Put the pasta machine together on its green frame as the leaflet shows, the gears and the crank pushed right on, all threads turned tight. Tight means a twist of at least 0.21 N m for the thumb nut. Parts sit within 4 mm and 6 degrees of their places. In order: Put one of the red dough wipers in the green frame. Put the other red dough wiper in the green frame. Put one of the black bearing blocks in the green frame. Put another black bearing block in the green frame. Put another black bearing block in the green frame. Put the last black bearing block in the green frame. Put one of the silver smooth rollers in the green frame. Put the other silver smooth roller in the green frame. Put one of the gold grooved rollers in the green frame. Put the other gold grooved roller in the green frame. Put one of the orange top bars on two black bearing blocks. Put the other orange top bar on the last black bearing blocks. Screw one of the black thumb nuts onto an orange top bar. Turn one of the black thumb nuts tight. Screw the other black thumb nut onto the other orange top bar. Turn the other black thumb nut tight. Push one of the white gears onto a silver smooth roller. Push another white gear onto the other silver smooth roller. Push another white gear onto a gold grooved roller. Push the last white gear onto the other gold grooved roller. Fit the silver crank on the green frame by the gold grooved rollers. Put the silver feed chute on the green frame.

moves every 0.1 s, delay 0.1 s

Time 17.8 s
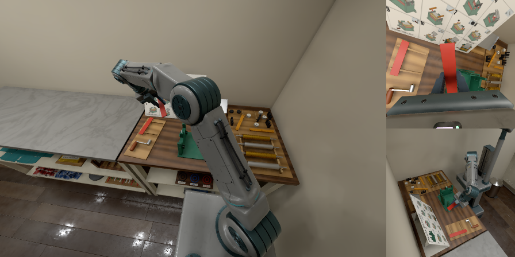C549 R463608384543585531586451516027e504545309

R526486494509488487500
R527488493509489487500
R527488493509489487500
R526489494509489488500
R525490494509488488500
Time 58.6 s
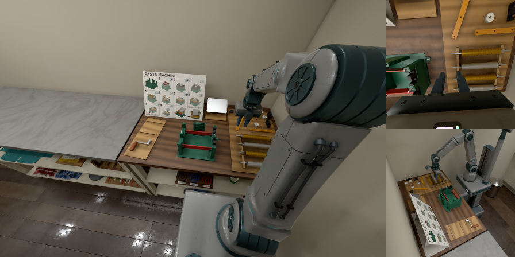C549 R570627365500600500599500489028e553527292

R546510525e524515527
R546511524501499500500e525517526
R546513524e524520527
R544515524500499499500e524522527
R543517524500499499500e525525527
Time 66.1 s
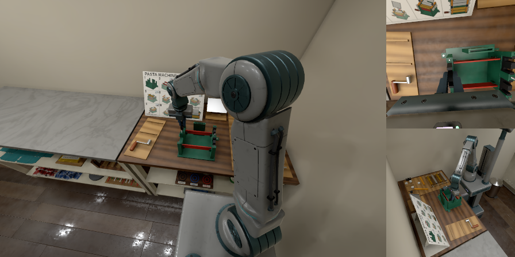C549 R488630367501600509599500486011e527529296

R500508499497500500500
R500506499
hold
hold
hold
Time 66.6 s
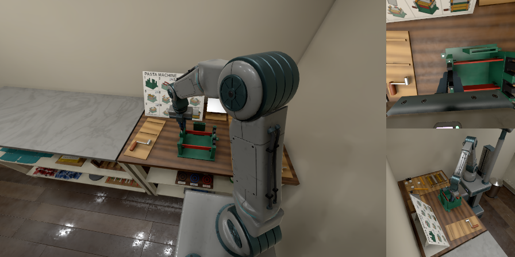C549 R487632367501600507599500486011e527530297

R500505499496500501500
R500511500493500501500
R500515500493500500500
R500515500496500500500
R501510500
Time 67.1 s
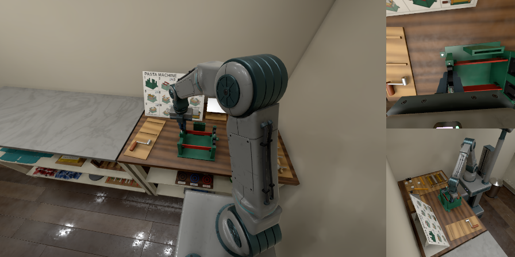C549 R487637367501600499599499486011e526532302

R500506500
R500502500
hold
hold
R500500500500500500513
hold
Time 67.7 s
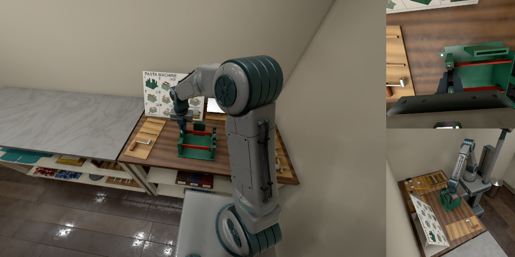C549 R487639367501600499599499486011e526534304

hold
hold
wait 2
R500490500
R502480501
R509475503501500499500
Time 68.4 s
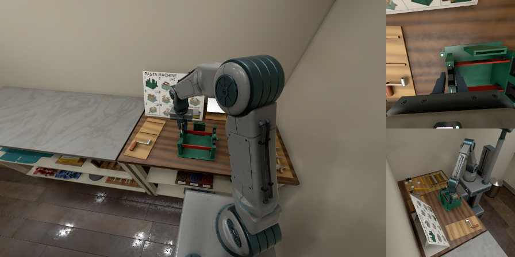C549 R487637367501600499599499486024e526533303

R520476506502500499507
R534484511502499499500
R547493514502499499500
R552500517
R552502517502500498500
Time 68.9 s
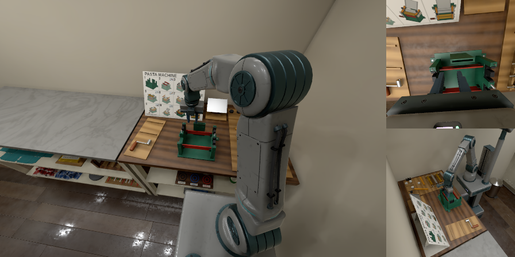C549 R506628373502600502599498487031e533530299

R552503516
R551503515502499498500
R552503516502499498500
R552503517502499498500
R552503517502499499500
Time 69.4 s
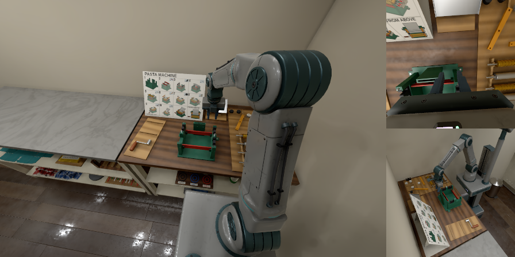C549 R531630381505600505599496488031e539530300

R552503516502500499500
R552502516502500498500
R551503516502500498500
R551503517502499498500
R552505516502499499500
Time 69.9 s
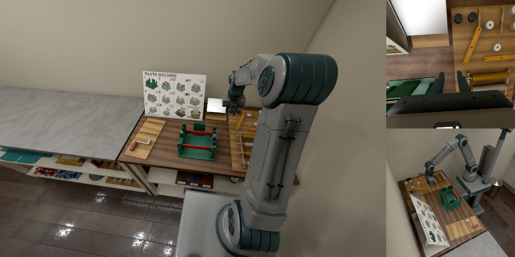C549 R562632390507599509599494489031e550534307

R552506516503500499500
R551507516503500498500
R550508516
R551509516502499498500
R552510516
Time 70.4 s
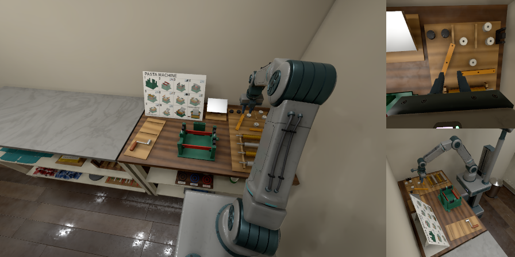C549 R589636399510599512599492490031e561541315

R551511516502500499500
R550512516503500498500
R550512516503499498500
R550511516502499498500
R550512516502499499500
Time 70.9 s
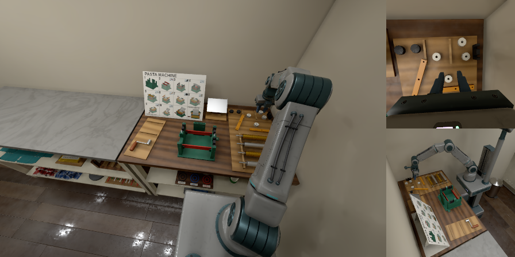C549 R616642407512598516599490490031e575553323

R545512514502500499500
R539510512502500498500
R529506510
R520504507502500499500
R511502504
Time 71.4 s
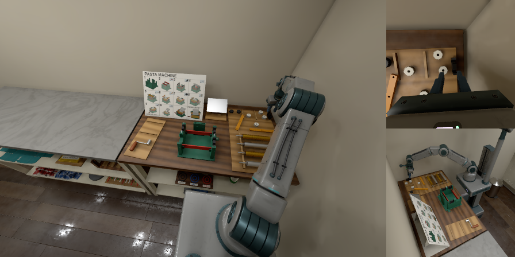C549 R634646413513597518599488490031e584565328

R505501501
hold
hold
hold
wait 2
R501507502
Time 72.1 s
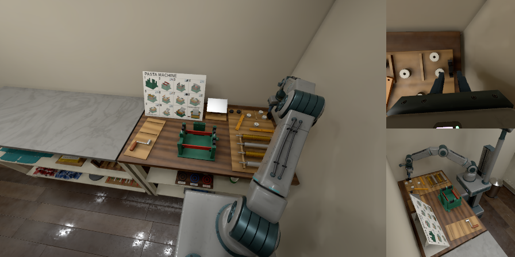C549 R636647414514597519599488490031e586567328

R502514504
R503518505500499500500
R503516504500499500500
R502514503
R502513503
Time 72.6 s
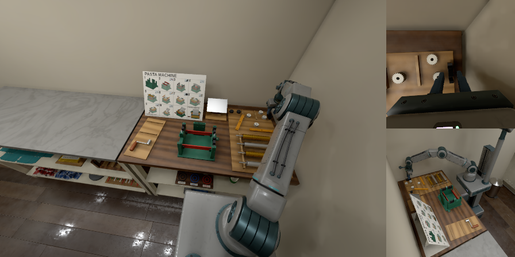C549 R637654415513597519599488491031e587572330

R501508502
R501504501
R500501500
hold
hold
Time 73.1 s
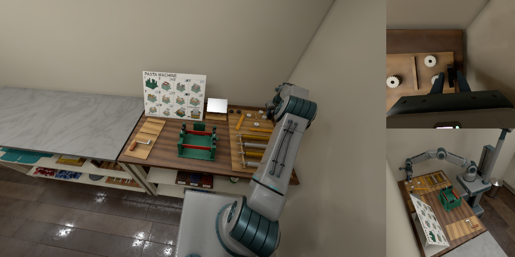C549 R638657416513597519599488491031e588575331

hold
R500500500500500500469
hold
hold
hold
hold
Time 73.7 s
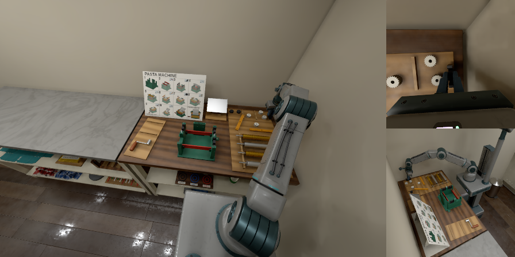C549 R638657416513597519599488491011e588575331

hold
R497491499
R492482497
R480474491
R468473485500500501500
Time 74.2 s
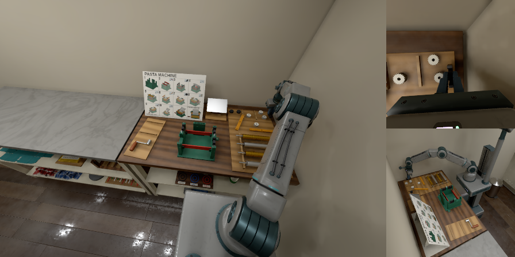C549 R633651414513597519599488491011e585568329

R460470482
R457469481500501501500
R457468481500501502500
R457469481
R457470481
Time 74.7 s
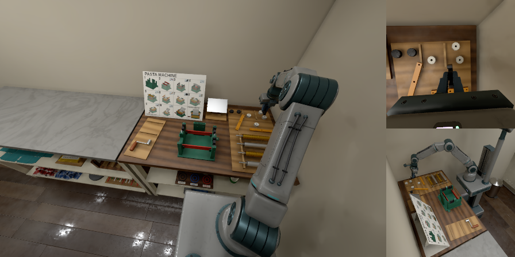C549 R614636406512597520599490490011e574550320

R455471481499500501500
R454474480
R454477479499501502500
R452481478
R451485478500500501500
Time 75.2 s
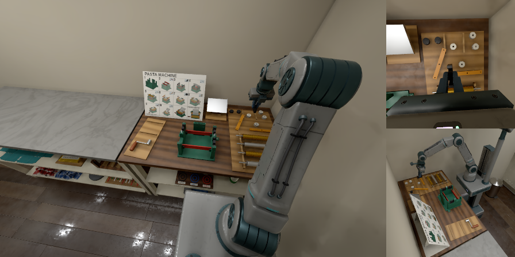C549 R589622395510598519599492489011e560535306

R450489478500500501500
R449491478500500502500
R449493478
R449494477500501501500
R449495477500501501500
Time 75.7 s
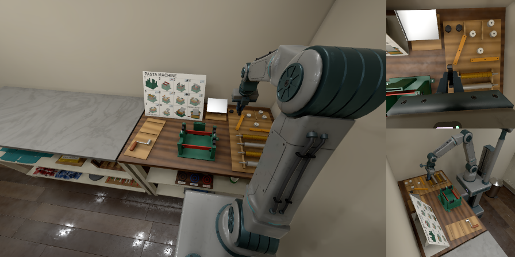C549 R562617383509598520599493489011e549526292

R449495478
R449494478499500502500
R449494477
R449495477500500502500
R449495477
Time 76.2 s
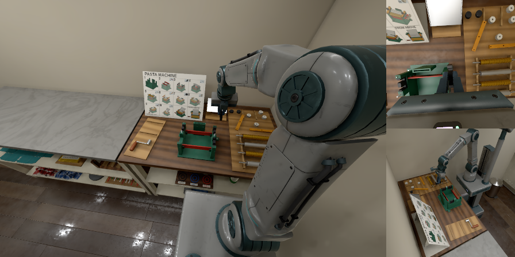C549 R535614371507598520599495488011e542523280

R449494478500501501500
R449494478500501501500
R449495478500500502500
R449496477
R449501477
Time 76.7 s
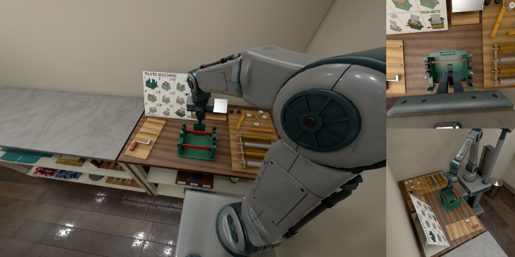C549 R508611359505598520599497487011e538521273

R450507478500501501500
R458520482500501502500
R469530486
R482530493
R492525497
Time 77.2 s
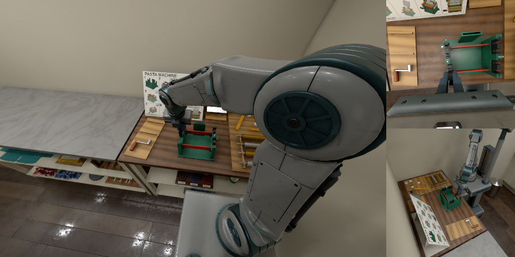C549 R486621350504598520599499486011e534522276

R498516499500500501500
R501508500
hold
hold
R500500500
hold
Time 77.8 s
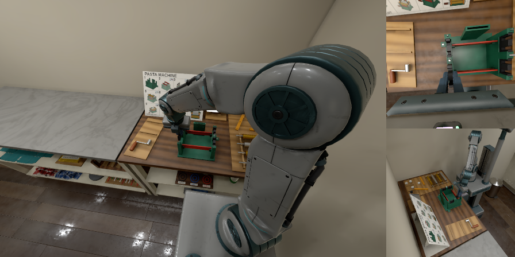C549 R485627349503598520599500486011e532523280

hold
R500503499506500500500
R500505499510500499500
R500505498508500500500
R500505499
R500506500499500500500
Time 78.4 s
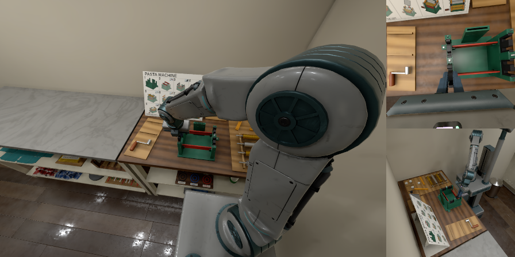C549 R485629349503595530599501486011e532523278

R500508499497500500500
R500506499
hold
hold
R500505499496500501500
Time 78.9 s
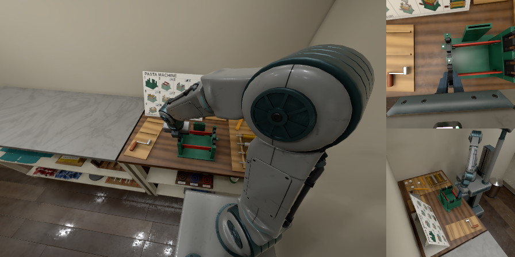C549 R485631349503596528599501486011e531523279

R500511500493500501500
R500515500493500501500
R500515500
R500510500
R500506500499500500500
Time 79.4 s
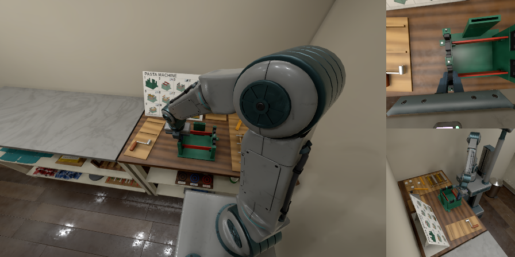C549 R485637350502598521599501486011e530525285

hold
hold
hold
R500500499500500500513
hold
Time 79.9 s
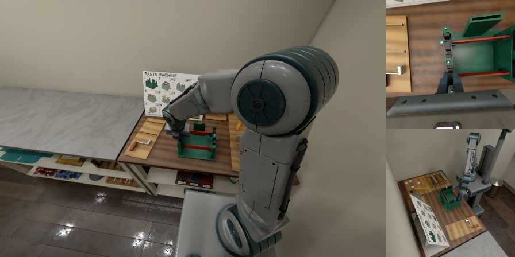C549 R485638349502598520599501486024e529525286

hold
hold
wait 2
R501490498500499500500
R504480497500498500500
R514474497499493499500
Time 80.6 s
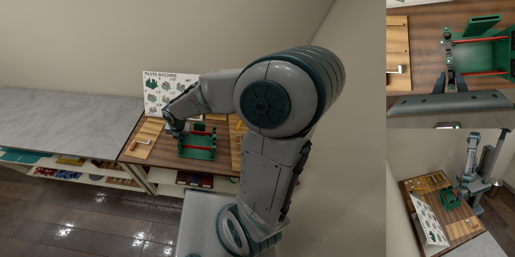C549 R486634349502598520599501487024e531524283

R526473499498487498500
R536475501498483498500
R540477501498482499520
R543482501498481498500
R545487501498480498500
